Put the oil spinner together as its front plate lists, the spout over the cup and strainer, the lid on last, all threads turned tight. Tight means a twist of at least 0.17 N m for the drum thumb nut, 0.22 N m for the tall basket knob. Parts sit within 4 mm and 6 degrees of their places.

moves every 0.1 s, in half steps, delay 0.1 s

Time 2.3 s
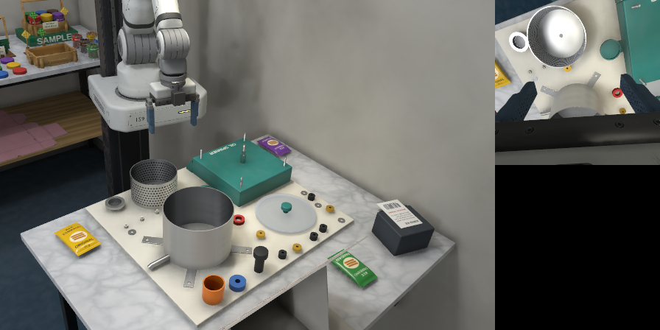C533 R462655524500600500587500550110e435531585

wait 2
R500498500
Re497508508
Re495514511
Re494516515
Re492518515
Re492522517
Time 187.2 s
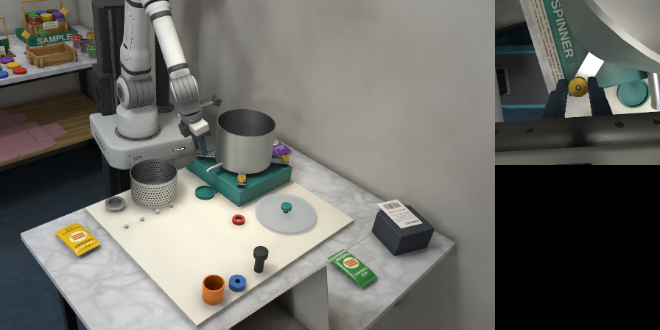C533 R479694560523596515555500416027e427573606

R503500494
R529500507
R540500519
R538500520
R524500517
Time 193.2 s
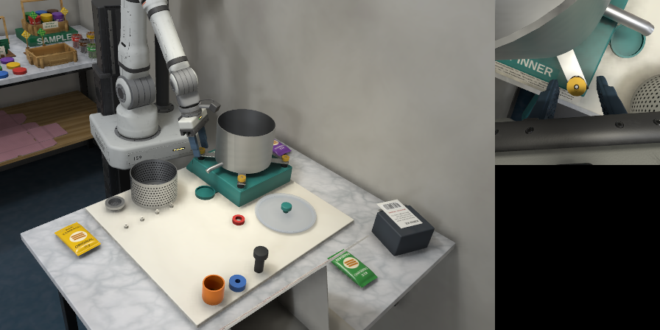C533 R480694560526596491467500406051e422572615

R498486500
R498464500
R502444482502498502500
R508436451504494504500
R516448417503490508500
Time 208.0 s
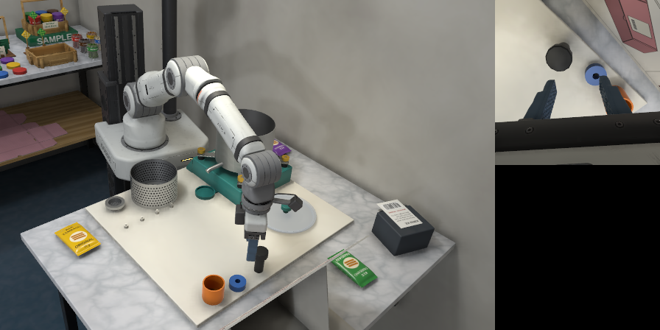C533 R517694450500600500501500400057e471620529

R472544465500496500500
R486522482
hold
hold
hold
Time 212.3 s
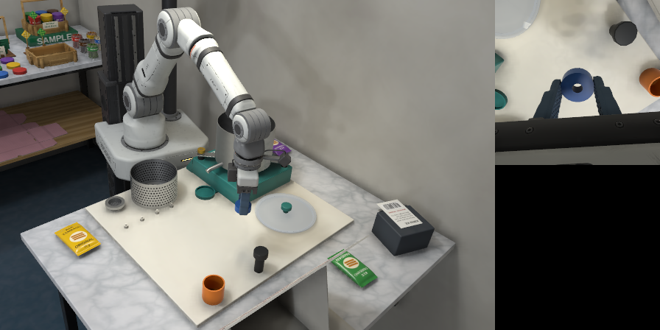C533 R512680479500600499505499400040e462592552

R501446597502498500500
R501450599
R502454601
R502460601
R502466603
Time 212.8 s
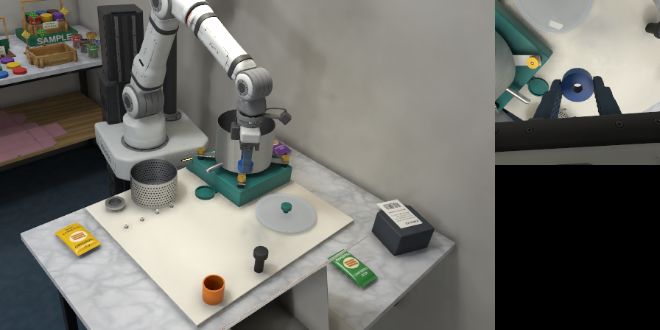C533 R512667502500600500506500400040e454580572

R502468605500498500500
R502472605
R502478607
R502484607
R502490607
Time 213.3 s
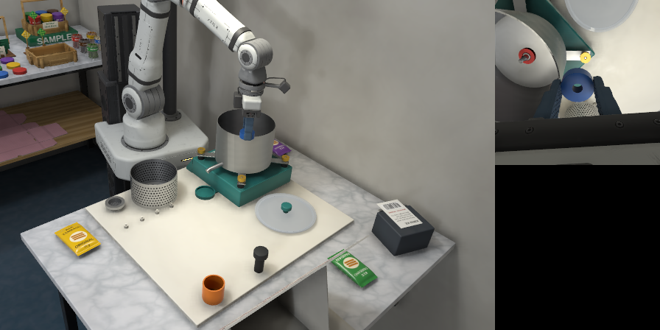C533 R513658533500600499507499400040e444574589

R502508603
R503532593
R503566563
R500590532
R501588512
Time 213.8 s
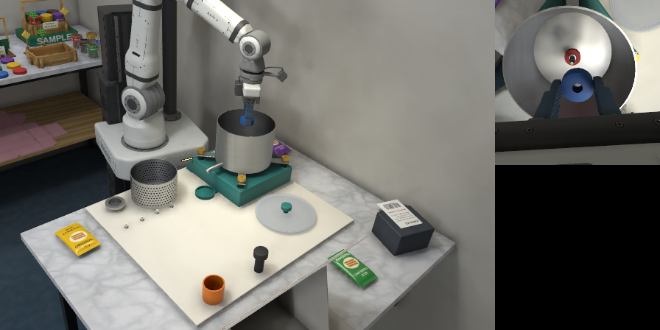C533 R514664557500600499507499400040e437572598

R500568504
R500536500
R500512498
hold
hold
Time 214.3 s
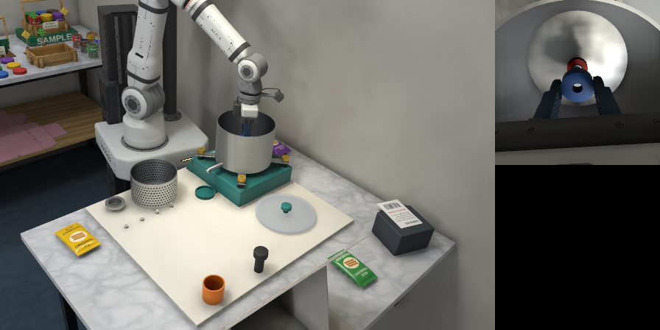C533 R514679559500600500507500400040e443573595

R498518500
R498538500
R500540500
R500530500
R500520502
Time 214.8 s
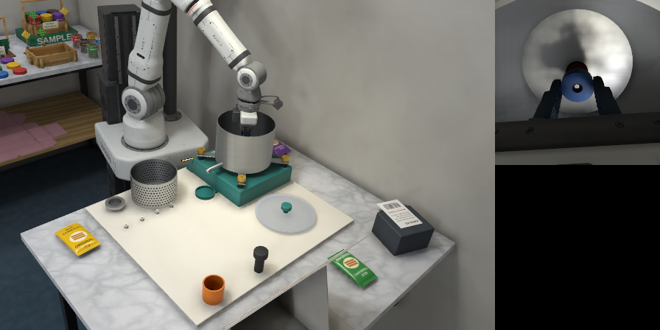C533 R514686559500600500507500400040e446574594

R500514500
R500508500
hold
hold
hold
R500508500
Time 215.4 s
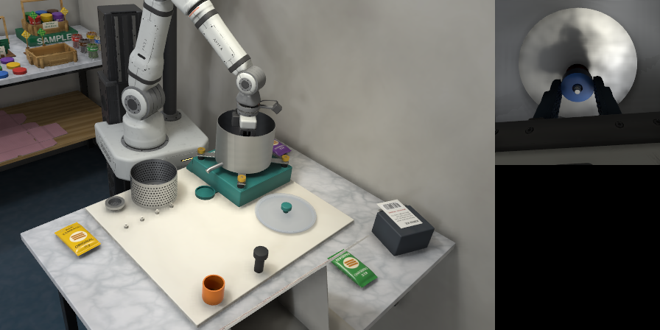C533 R514689559500600500507500400040e447574593

R500518500
R500516500
hold
hold
hold
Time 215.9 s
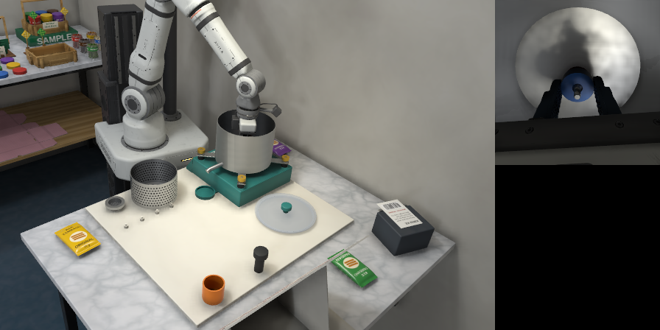C533 R514691559500600500507500400040e449575592

hold
R500502500
hold
R500504500
R500500500
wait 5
R500500500500498500510
hold
R500500500500500500500
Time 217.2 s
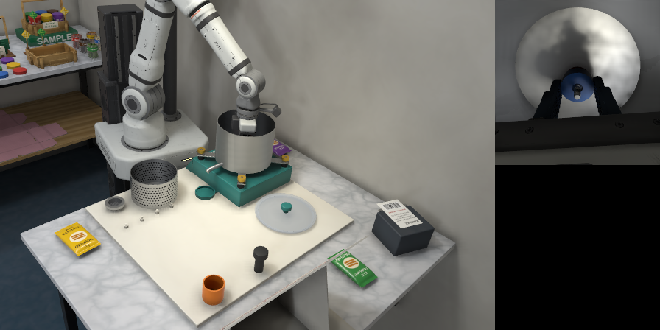C533 R514691559500600500507500400040e449575592

hold
R500488500
R500470500
R500446500
R500422500
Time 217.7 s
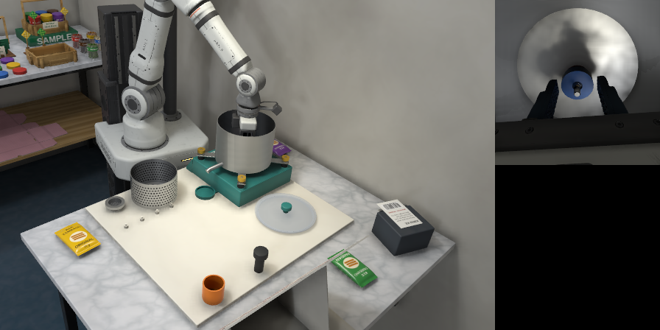C533 R514690559500600500507500400050e447574593

R496404496
R489396491
R472408479
R450428460500498500500
R432454444
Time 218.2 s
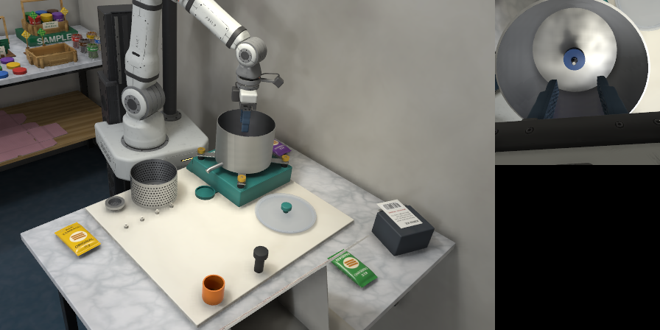C533 R511665557500600500507500400050e435572599

R421476436500498500500
R415496434500498502500
R413508434500496502500
R415520434
R417530436
